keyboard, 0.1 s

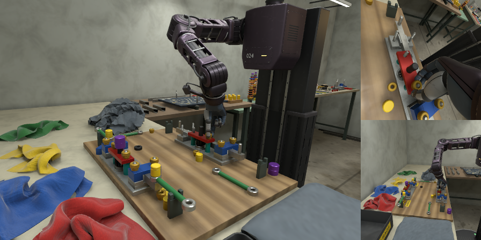R 100 224 704, -7 98 -20, 31 21 93, 18, tips 12 22 105, 20 53 106, 6 53 106, -8 34 55, -18 33 50. Base. Camera 319, 1 25 97, 100 -3 0

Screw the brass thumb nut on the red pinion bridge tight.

> e12 x3 middle 0 -2 -1
